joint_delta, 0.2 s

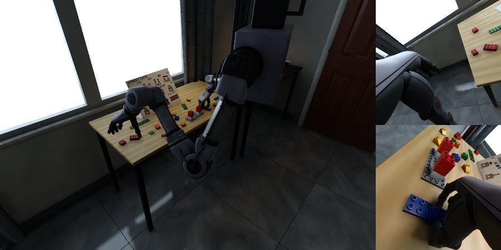R joints 14 37 59 74 -74 -88, 426 -488 -2, 0 0 -100, 49 87 0, 15, tips 15 25 108, 23 66 109, 5 44 72, -11 40 63, -27 38 58. L joints 8 26 131 23 -99 17, 460 340 288, 0 0 -100, -100 0 0, 96, tips 15 12 123, 26 -105 124, 5 -106 125, -16 -106 122, -40 -102 103. Torso joints 533. Base. Camera -90 862 789, 37 -75 -55, -90 -44 -1

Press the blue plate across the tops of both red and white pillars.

R485512534508496523485t504527488i498476486m500500497r500500497l500500499 L500499500500500500500 B500500500
